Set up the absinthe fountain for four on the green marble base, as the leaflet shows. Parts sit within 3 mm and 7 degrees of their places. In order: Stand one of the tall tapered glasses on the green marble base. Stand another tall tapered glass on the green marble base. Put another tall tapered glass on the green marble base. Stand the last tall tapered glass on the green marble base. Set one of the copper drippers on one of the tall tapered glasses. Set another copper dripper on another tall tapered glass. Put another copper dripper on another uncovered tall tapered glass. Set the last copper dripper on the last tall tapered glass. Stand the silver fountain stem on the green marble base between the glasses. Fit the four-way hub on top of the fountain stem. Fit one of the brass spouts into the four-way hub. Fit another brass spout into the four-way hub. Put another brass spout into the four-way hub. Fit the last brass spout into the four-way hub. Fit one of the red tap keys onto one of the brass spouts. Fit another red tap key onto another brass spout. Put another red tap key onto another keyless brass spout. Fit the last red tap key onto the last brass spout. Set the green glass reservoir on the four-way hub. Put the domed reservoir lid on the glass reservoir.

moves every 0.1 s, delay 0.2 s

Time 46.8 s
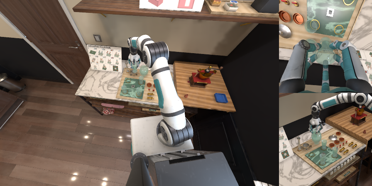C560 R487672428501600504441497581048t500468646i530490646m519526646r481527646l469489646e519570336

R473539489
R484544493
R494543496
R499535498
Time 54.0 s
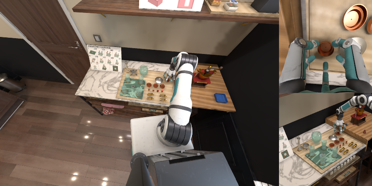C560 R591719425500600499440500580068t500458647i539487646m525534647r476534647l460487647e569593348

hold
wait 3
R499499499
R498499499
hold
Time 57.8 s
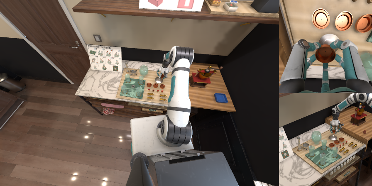C560 R564705425500600500447500585053t500465646i533489646m520528647r480528646l467489646e554578345

R450483498500505500500
R451483497500506500500
R451483497499506501500
R451483498499505501500
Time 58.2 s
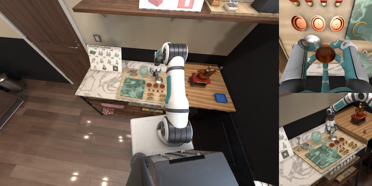C560 R543698424501600500454500589053t500465646i533489646m520528647r480528646l467489646e543573343

R451483498500505500500
R451483498500506500500
R451483498500506501500
R452484497500505501500i486506495r509487494l515504495
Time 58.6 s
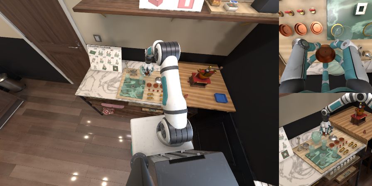C560 R521691424501600500462501592053t500465646i533489646m520528647r480528646l467489646e533571340

R452483497500505500500
R451484498500505500500
R451486498500504501500
R452491497500504501500
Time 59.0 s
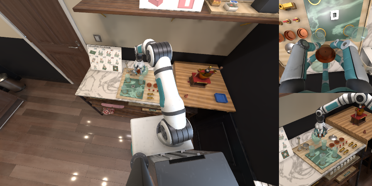C560 R499684423501600500470501595053t500465646i533489646m520528647r480527646l467489646e523571338

R454496497500504501500
R461507498500503500500
R471516498500502500500i485506494m492485494l515505494
R483525499500502501500
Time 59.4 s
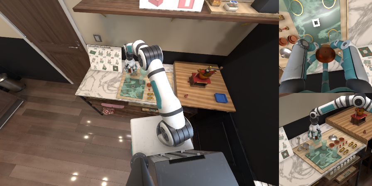C560 R478682423500600499475501597053t500465646i533489646m520528647r480527646l468489647e514578338

R492527499500502501500
R498521499
R500513499
hold
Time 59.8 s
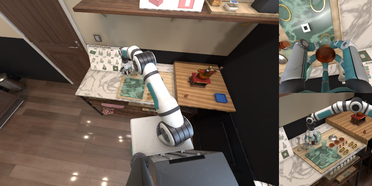C560 R471692423500600499478501598053t500465646i533489646m520528647r480527646l467489646e511585340

R502501499
R502498499
hold
R501499499
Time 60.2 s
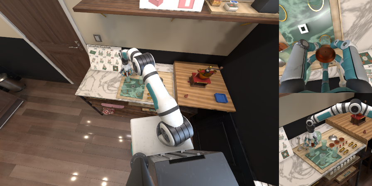C560 R471695423500600499478501598053t500465646i533489646m520528647r480528646l467489646e511587341

R501504499501500500500
R501509499
R501511499
R501509499
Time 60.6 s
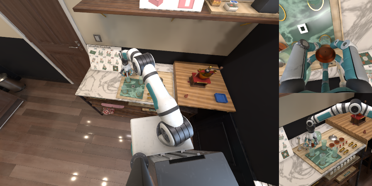C560 R471698423500600500478500598053t500465646i533489646m520528647r480528646l467489646e511588341

R502505499
hold
hold
hold
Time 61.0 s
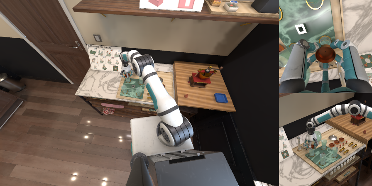C560 R471700423500600500478500598053t500465646i533489646m520528647r480528646l468489646e510589342

hold
hold
R502499499
hold
Ri485505494r510488494l515504494
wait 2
Rt500505498i492503497m495493497r505493497l508502497
Rt500501500i500501500m499500500r499500500l500500501
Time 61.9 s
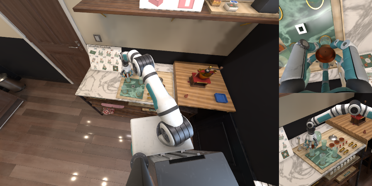C560 R471700423500600500478500598053t500465646i533489646m521528647r480528646l468489646e510589342

Rt500499500i501500500m500501500l499500500
Rr499501500
Rt500499500i501500500m501500500l499500500
Rt500499500i501500500m501501500r500501500l499500500
Rt500495500i505499500m503504500r497504500l495498500
Rt500494500i505498500m504505500r496505500l494498500
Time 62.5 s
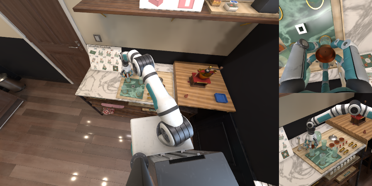C560 R471700423500600500478500598057t500463647i535488647m522530647r479529647l465489647e510589342

Rt500496500m503504500r497504500
Ri502499500l498499500
hold
hold
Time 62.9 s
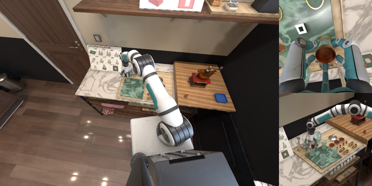C560 R471701423500600500478500598068t500458647i540487647m525534647r475534647l460487647e510589342

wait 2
R501491499
R502484498
R508480497
R516482496
R530487494
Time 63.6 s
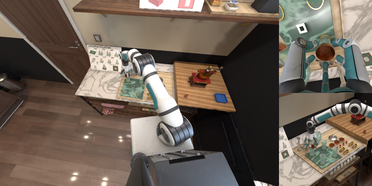C560 R472696422500600500478500598068t500458647i540487647m525534647r475534647l460487647e512585340

R543493491
R551498489
R553501488
R553502488
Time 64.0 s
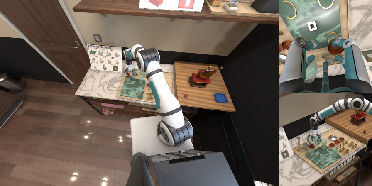C560 R486692420500600500478500598068t500458647i540487647m525534647r475534647l460487647e520574339

R553503489
R553504489
R553503489
R553503489
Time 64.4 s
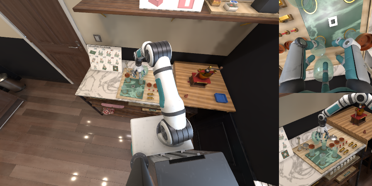C560 R508694415500600500478500598068t500458647i540487647m525534647r475534647l460487647e530567337

R553504488
R553504488
R553503489
R553504489
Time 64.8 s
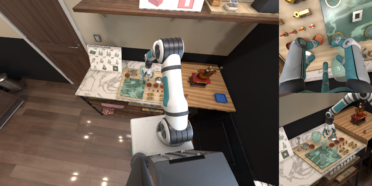C560 R531696410500600500478500598068t500458647i540487647m525534647r475534647l460487647e541563336

R552505489
R551510489
R549515490
R544524490
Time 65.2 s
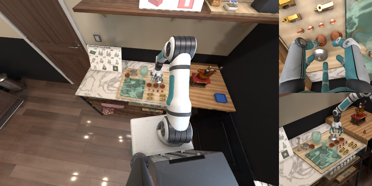C560 R553698406500600500478500598068t500458647i540487647m525534647r475534647l460487647e552562336

R536531492
R523534494
R511532497
R504523498
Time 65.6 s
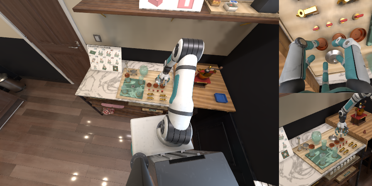C560 R571710402499600499478500598068t500458647i540487647m525534647r475534647l460487647e560569340

R501514499
R500506499
hold
hold
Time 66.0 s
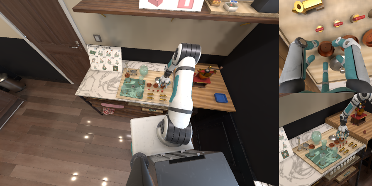C560 R573719402500600499478501598068t500458647i540487647m525534647r475534647l460487647e561574342

hold
hold
R499499499
hold
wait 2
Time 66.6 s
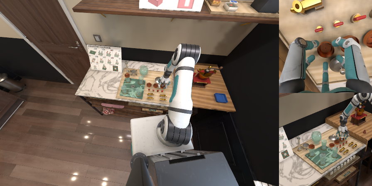C560 R572719402500600500478500598068t500458647i540487647m525534647r475534647l460487647e561575342

R500506500
R500513500t500502500i498501500m498498500r501498500l502501500
R500515499t500503499i497501499m497497499r502497499l504501499
R500511499t500506499i492503498m494492498r505493498l509503498
R500506498t500501500i499500500m499499500r501499500l501501500
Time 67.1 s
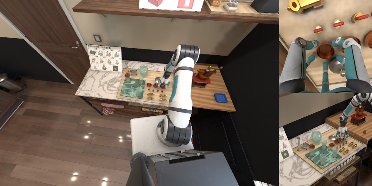C560 R572723402500600500478500598067t500459647i540487647m525534647r476533647l461487647e561578344

R500501499501500500500t500503499i495502499m497496499r503496499l505502499
Rt500498501i502499501m502502501r498502501l497499501
Rt500501501i500500501m500499501r500500501l501500501
Rt500503501i502500501m498497501r502498501l499500501
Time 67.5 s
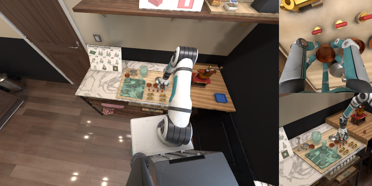C560 R572726402500600500478500598058t500462646i535488646m521530646r479529646l465489646e561579345

Rt500505500m497496500r503497500
Rt500506500m496495500r503496500
Rt500503499i497501499m498497498r502498499l504501499
Rt500507497i491502497m494492496r505493497l510503497
Rt500511495i486504495m491487493r509488494l515505494
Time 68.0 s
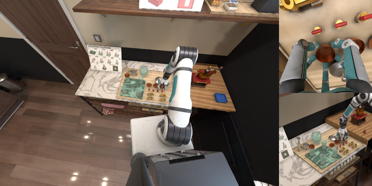C560 R572726402500600500478500598055t500464648i537488647m521529648r479529647l465489647e561579345

Rt500513495i486504495m489486493r510487493l515505494
Rr509487494
hold
Rl514504495
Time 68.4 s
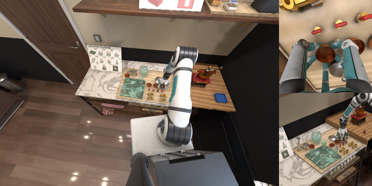C560 R572726402500600500478500598053t500465647i533489645m520528646r480528646l467490646e561579345

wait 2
R500491499
R498483498
R490478495
R479476491
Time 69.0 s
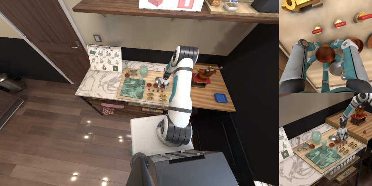C560 R572722402500600500478500598053t500465647i533489645m520528646r480528646l467490646e561576343

R466474487
R458475484
R454477482
R454478482
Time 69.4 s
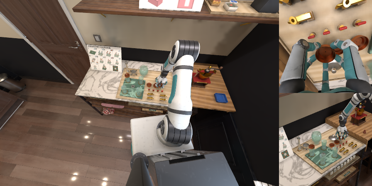C560 R558712397500600501478500598053t500465647i533489645m520528646r480528646l467490646e553566338

R454478482
R454479481
R454480481
R454480482
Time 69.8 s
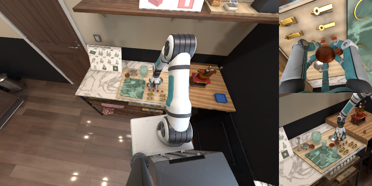C560 R538703390500600501478499598053t500465647i533489645m520528646r480528646l467490646e542556331

R454480482499500500500i488505496m490487494
R454480482
R456483483
R461488484
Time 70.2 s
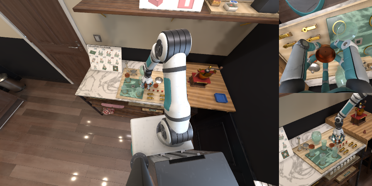C560 R520695383501600500478500598053t500465647i533490646m520528646r480528646l467490646e534551325

R471496487
R481503492
R491508496
R498510498
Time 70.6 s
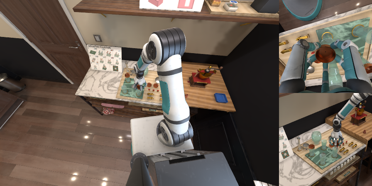C560 R504692377501600500478500598053t500465647i533490646m520528646r480527646l467490646e526549320

R501506499
R501501499500500501500
hold
R502499499
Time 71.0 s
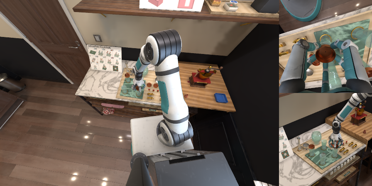C560 R503695377500600500478501598053t500465647i533490646m520528646r480527646l467490646e525550321

R502500500
R501504499
R501509499
R501511499
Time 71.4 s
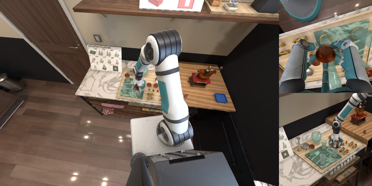C560 R503696377500600500478500598053t500465647i533490646m520528646r480527646l467490646e525551322

R501510499
R501505499
hold
hold
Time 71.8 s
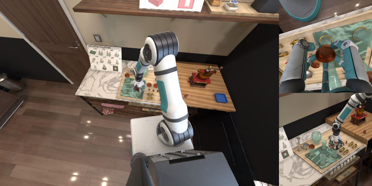C560 R503701377500600499478501598053t500465647i533490646m520528646r480527646l467490646e524553324

hold
Ri487503495m491486494
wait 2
R502499499
hold
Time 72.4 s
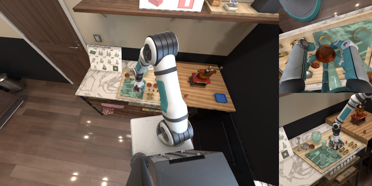C560 R503700377500600500478500598053t500465647i533489646m520527646r480527646l467490646e524553324

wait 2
Rt500506498i494502498m495493498r504494498l507502498
Rt500499500i499500500m500499500r500499500l501500500
Ri501500500m500501500r500501500l499500500
Rm500501500r500501500
Rt500499500i501500500m500501500r500501500l499500500
Rm501501500r499501500
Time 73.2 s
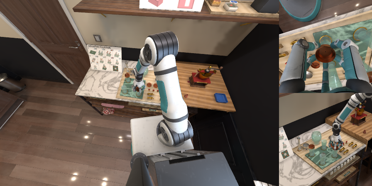C560 R503700377500600500478500598057t500463647i535489646m521529647r479529647l465489647e524553324

Rt500495500i505498500m503504500r497504500l495498500
Ri506498501m504505500r496504500l495498500
Rm503504500
Ri502499501r498502500
hold
Ri499500500
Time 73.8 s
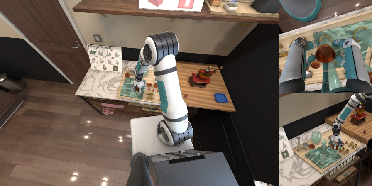C560 R503700377500600500478500598068t500458647i541487647m525534647r475533647l460487647e524553324

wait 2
R501492500
R501484500
R502476499
R502471499
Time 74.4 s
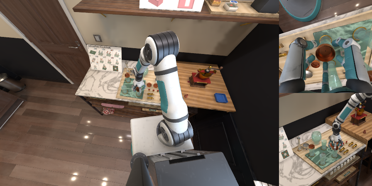C560 R503697377500600500478500598068t500458647i540487647m525534647r475534647l460487647e525551322

R501476499
R501485499
R501493499
hold
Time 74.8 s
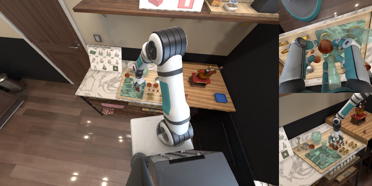C560 R503688377500600500478500598068t500458647i540487647m525534647r475534647l460487647e527546317

hold
hold
B501505500
B504514500
B506524500
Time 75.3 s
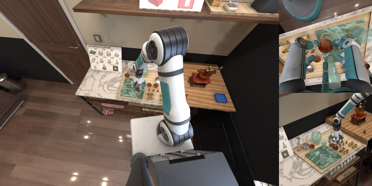C560 R503688377500600500478500598068t500458647i540487647m525534647r475534647l460487647e526546317

B509534500
B511542500
B513549500
B514555500
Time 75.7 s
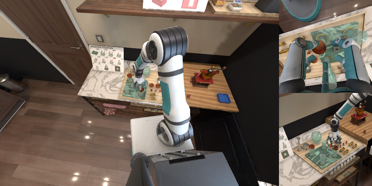C560 R503688377500600500478500598068t500458647i540487647m525534647r475534647l460487647e523546317

B515560500
B516564501
B517566501
B517566500
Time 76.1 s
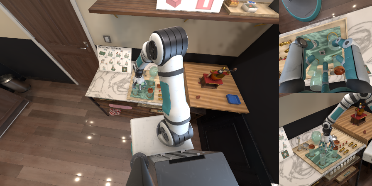C560 R503688377500600499478500598068t500458647i540487647m525534647r475534647l460487647e523546317

B517564500
B516561500
B515557500
R502499499 B513551500
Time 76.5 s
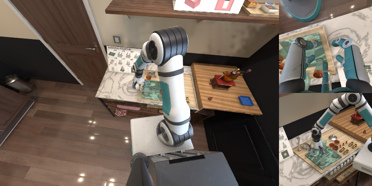C560 R503688377500600500478501598068t500458647i540487647m525534647r475534647l460487647e524546317

B512544500
B510536500
B507528500
B504518501
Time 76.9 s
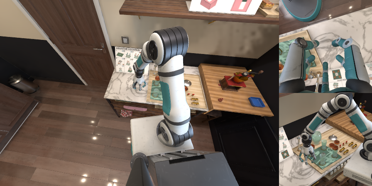C560 R504687377500600500478500598068t500458647i540487647m525534647r475534647l460487647e526546317

B502508500
hold
hold
hold
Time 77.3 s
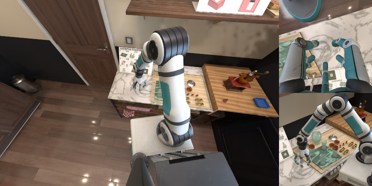C560 R504687377500600500478500598068t500458647i540487647m525534647r475534647l460487647e528546317

hold
hold
hold
hold
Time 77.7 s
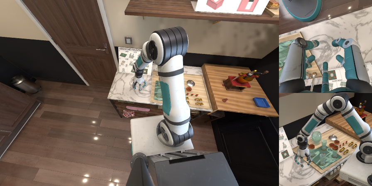C560 R503688377500600500478500598068t500458647i540487647m525534647r475534647l460487647e527546317

R508495500
R517493501
R533494502
R547497504500499500500
